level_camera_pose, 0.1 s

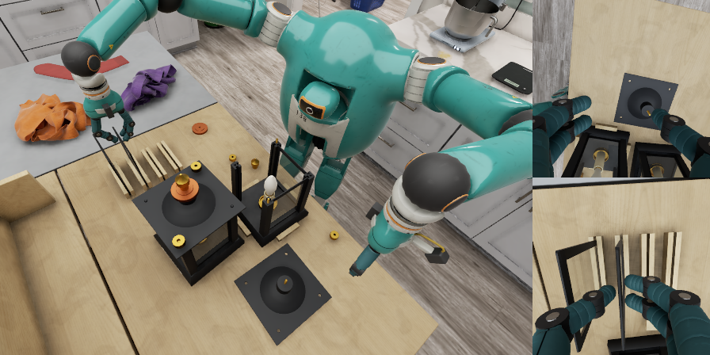R -377 603 572, 0 100 0, 79 0 61, 9, tips 0 -14 145, 12 12 147, -12 11 147. L 225 503 202, 0 100 0, -69 0 -72, 64, tips 0 42 146, 12 -40 147, -12 -40 147. Base. Camera 770, 5 80 59, 100 -7 0
R406651393500600500579500561009t500500500i500500500m500500500 L556626301500600500431500428064t500500500i500500500m500500500 B500500500

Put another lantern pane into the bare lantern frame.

R406651393500600500579500561001t500504500i500495500m500495500 L556626301500600500431500428065
